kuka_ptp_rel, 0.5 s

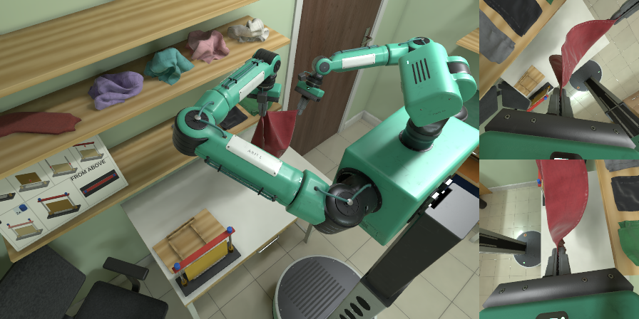R joints 89 52 -97 107 112 -59 -49, 547 -150 497, -7 55 -83, 100 10 -2, 2. L joints 111 29 -98 105 107 -88 21, 535 78 633, 0 1 -100, -80 -60 -1, 2. Torso joints 929. Base. Camera -85 673 1405, 50 -39 -77, -63 -78 -1

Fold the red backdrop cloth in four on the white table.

R: PTP_REL {A1 4.94, A2 -0.01, A3 -2.73, A4 2.35, A5 -5.46, A6 -7.26, A7 8.39}
R: GRIP(0.0)
L: PTP_REL {A1 -3.31, A2 1.18, A3 -1.42, A4 1.59, A5 -4.04, A6 2.62, A7 -13.00}
L: GRIP(0.0)
SET_torso({t1 0.9})
